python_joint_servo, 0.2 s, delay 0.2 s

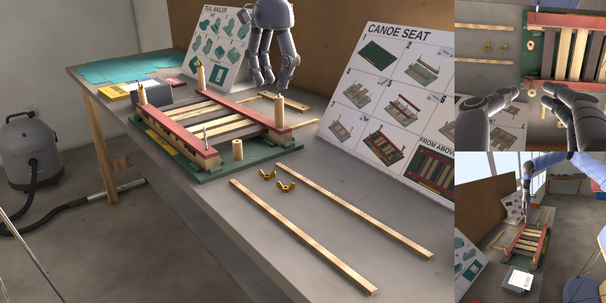R joints 125 37 -123 104 -73 25 62, 765 -245 999, -1 0 -100, 0 100 0, 43, tips 0 -33 177, 15 32 178, -15 32 178. Torso joints 593. Base. Camera 256 -957 1244, 42 80 -43, 86 -50 -8
arm.servo_j([2.182, 0.641, -2.151, 1.811, -1.278, 0.428, 1.084])
arm.gripper.move(0.043)
arm.move_thumb(0.000, -0.033, 0.177)
arm.move_index(0.015, 0.032, 0.178)
arm.move_middle(-0.015, 0.032, 0.178)
torso.move(0.593)
base.move(0.000, 0.000, 0.000)

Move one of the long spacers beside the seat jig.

arm.servo_j([2.153, 0.625, -2.153, 1.773, -1.268, 0.409, 1.070])
arm.gripper.move(0.044)
arm.move_index(0.015, 0.033, 0.178)
